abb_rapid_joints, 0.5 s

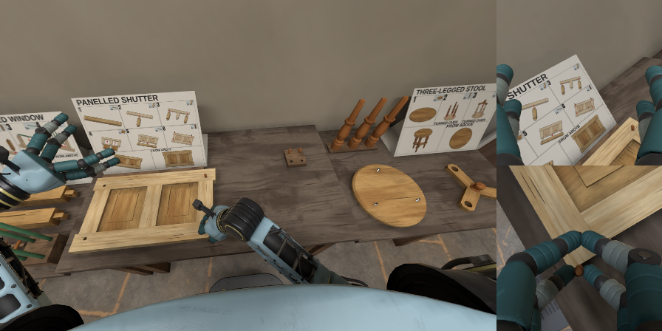R joints -6 4 -50 119 4 -80 80, 311 92 103, 27 46 -85, 86 -50 0, 0, tips 19 -5 131, 19 9 131, -19 10 132, -19 -12 132. L joints -11 12 43 129 -87 74 -154, 436 317 361, 80 -60 -7, -60 -76 -25, 112, tips 19 66 131, 19 -66 131, -19 -66 131, -19 66 131. Torso joints 789. Base. Camera 122 -6 677, 56 -6 -83, -10 -100 0
T_ROB_R: MoveAbsJ [-5.6,3.7,-49.9,118.6,3.7,-80.5,80.1], vmax, fine, tool0;
T_ROB_R: g_MoveTo 0.0;
T_ROB_R: Set_thumb [18.6,-4.6,130.7];
T_ROB_R: Set_index [18.6,8.5,130.6];
T_ROB_R: Set_middle [-18.6,10.5,131.7];
T_ROB_R: Set_ring [-18.6,-11.5,131.5];
T_ROB_L: MoveAbsJ [-11.3,12.4,43.4,129.0,-87.1,73.8,-154.1], vmax, fine, tool0;
T_ROB_L: g_MoveTo 111.7;
T_ROB_L: Set_thumb [18.6,66.1,131.0];
T_ROB_L: Set_index [18.6,-66.1,131.0];
T_ROB_L: Set_middle [-18.6,-66.1,131.0];
T_ROB_L: Set_ring [-18.6,66.2,131.0];
Set_torso [788.6];
Set_base [0.0,0.0,0.0];

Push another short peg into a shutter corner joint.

T_ROB_R: MoveAbsJ [-0.7,-3.2,-50.3,106.9,3.4,-77.6,80.1], vmax, fine, tool0;
T_ROB_R: Set_thumb [18.6,-2.2,129.8];
T_ROB_R: Set_index [18.6,5.3,129.5];
T_ROB_R: Set_middle [-18.6,3.7,129.3];
T_ROB_R: Set_ring [-18.6,-4.7,129.3];
T_ROB_L: MoveAbsJ [-11.3,12.4,43.4,129.1,-87.1,73.8,-154.0], vmax, fine, tool0;
